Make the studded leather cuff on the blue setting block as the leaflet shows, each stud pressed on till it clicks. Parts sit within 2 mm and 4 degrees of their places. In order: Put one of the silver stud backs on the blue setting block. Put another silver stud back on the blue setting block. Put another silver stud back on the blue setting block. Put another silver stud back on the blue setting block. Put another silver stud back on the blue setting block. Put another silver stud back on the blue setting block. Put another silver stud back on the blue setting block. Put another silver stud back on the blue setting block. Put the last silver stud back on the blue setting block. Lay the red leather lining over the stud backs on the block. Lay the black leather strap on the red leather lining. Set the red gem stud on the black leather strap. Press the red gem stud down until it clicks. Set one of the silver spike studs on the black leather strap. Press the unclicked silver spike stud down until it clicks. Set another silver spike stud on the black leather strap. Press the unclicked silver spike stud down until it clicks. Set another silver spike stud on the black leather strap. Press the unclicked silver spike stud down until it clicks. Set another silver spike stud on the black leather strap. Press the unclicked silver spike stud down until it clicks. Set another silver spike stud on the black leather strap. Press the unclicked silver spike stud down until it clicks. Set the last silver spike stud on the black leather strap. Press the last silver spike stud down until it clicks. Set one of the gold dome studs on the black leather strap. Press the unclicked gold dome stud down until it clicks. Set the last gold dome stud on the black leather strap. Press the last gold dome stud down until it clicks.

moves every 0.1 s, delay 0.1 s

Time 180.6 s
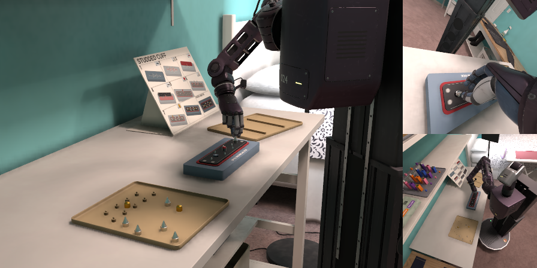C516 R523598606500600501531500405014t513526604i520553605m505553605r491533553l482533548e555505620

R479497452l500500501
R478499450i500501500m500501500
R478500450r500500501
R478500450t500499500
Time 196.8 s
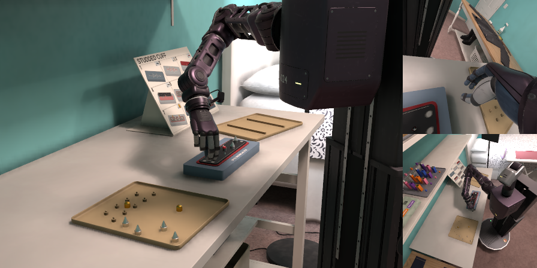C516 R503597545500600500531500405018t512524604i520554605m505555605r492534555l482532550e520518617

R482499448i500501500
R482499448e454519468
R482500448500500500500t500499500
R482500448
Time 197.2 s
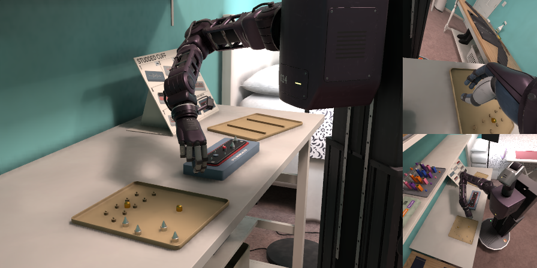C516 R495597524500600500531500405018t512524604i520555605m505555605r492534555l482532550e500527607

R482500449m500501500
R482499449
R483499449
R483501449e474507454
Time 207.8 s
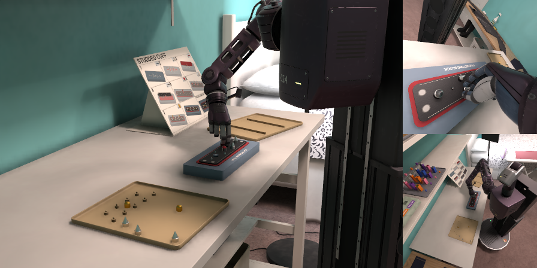C516 R515604599500600499514499401007t513530604i521549606m505550604r492535548l482535544e552511621

Rt501504499i499496499m500499500
Rt500502500i500499500
Rt500499500i500501500m500501500
Rt500497500i500503500m500503500
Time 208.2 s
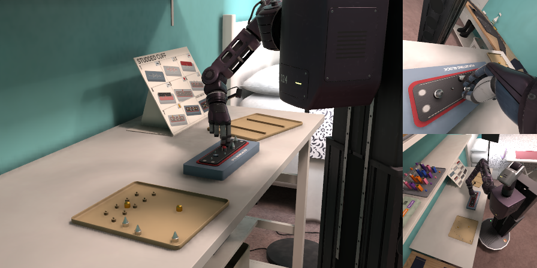C516 R515604599500600499514499401008t513529605i521549606m505550605r492535548l482535544e552511621

Rt500495500i500505500m500505500
hold
Ri500504500m500501500r500500501l500500501
hold
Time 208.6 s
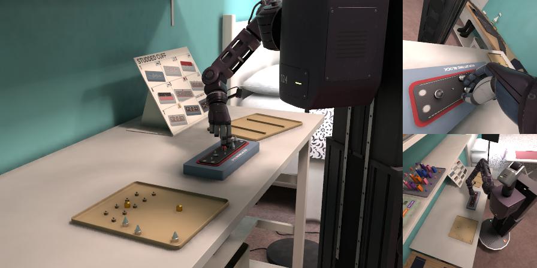C516 R515604599500600499514499401018t513524605i521555606m505555605r492535548l482535544e552511621

Rr500500501
R500496498501500500500m500500501r500500502l500500501
R499493498t500506500i499493500m500496501r500498507l501498506
hold
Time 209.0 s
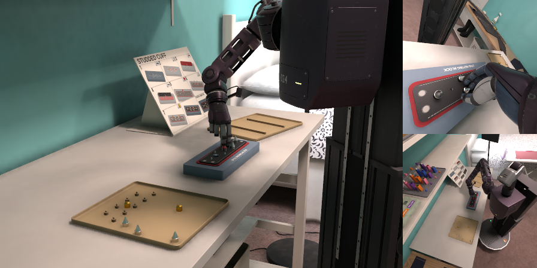C516 R515603599500600500514500401018t513524605i521556606m505554605r492535550l482534545e553510621

Rt500506500i499492500m500494500
R500499499t500504499i500496499m500497499r500500501l500500501
R500500498t501508497i499495498m500495498r500501498l500500499
R500502498t500501500i500499500m500499500r500501500l500501500
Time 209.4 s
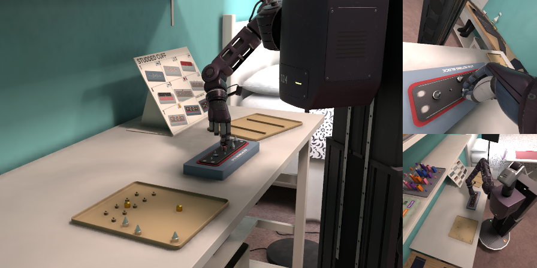C516 R515602599500600500514500401003t513532604i520547605m505548605r492534555l482533550e553510621

R500505499t500499500
R500507500t500503499i500498499m500498499r499500500
R499507499t501510497i499495498m500495498r500500497l500500498
R499505499t501510497i499496498
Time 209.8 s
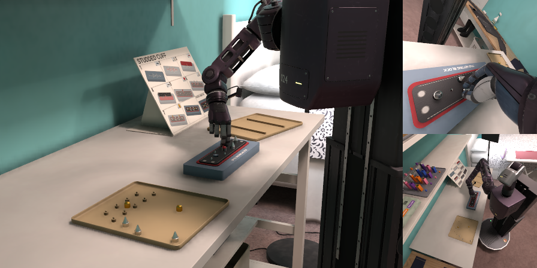C516 R515604599500600500514500401004t513530604i520546605m505548605r491534554l482533550e552511621

Rt501511497m500495498
Rt501512496i499496498r500500498l501500498
Rr500500498
Rr500500498l501500498
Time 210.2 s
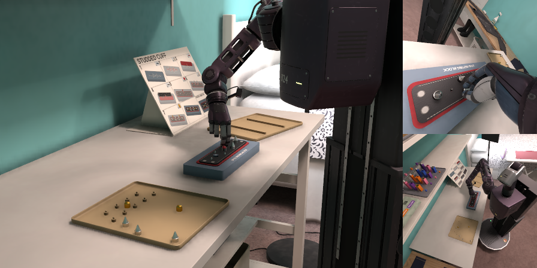C516 R515604599500600500514500401004t513531604i520546605m506549605r492534552l482533547e552511621

R500505500m499494497r500500498l500500498
R500507500
R499508500r500500498l500500498
hold
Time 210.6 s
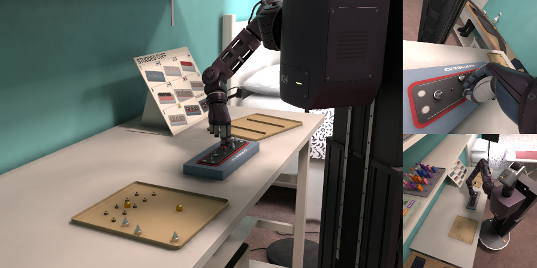C516 R515604599500600500514500401004t512531604i520546605m505549605r492534550l482533545e552511621

hold
R499504499i499495498m500494498r499501499l500501499
R499502499
R499501499
R499500499t501508497i499496499m500495498
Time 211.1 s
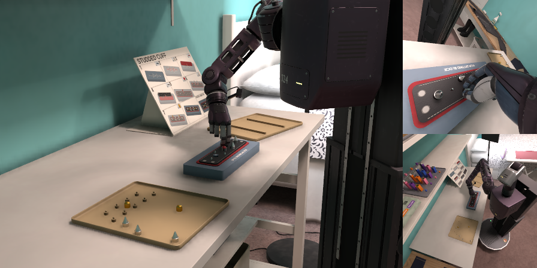C516 R515604599500600500514500401004t513531604i520546605m505549605r491535548l482534543e552511621

R500499499t500503499i500499499m500498499
R500500499t500499500i500501500m500501500
Rt500496500i500503500m500503500
Rm500503500
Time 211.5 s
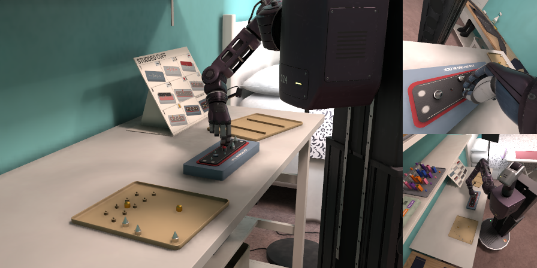C516 R515604599500600500514500401006t512530604i520548605m505550605r491535548l482534543e552511621

Ri500502500
R499499499t500499500
R499494499i500502500r500500502l500499502
R499488497t500499500i500502500l501498502
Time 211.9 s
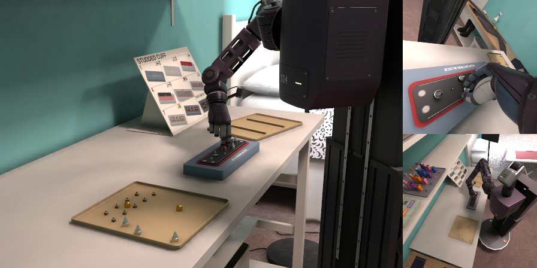C516 R515603599500600500514500401011t512527604i520550605m505552605r491535548l482534543e553510621

R496485490i500502500m500501500r500499505l500499504
R492485480t500498501i500502501r500499503
R484489467r500500502l500500502
R478494457i500501500r500500502l500500501
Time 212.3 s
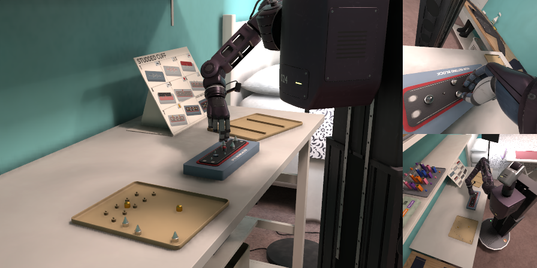C516 R513598594500600500514500401015t512526604i520553605m505553605r491534552l482533547e552508620

R476498451i500501500l500500501
R475499449m500501500r500500502l501500501
R476500449r500500502l501500501
R475500448t500499500l501500501
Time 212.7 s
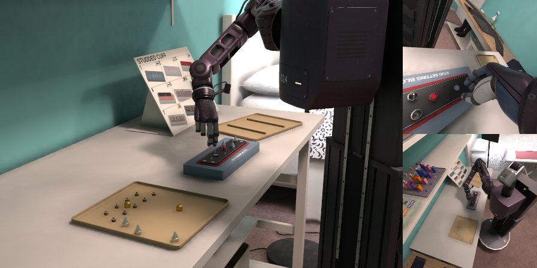C516 R502597574500600501514501401016t512525605i520554605m505554605r491534554l482533549e538511621

R475500448l500500501
R476499449i500501500
R476499448
R476500448
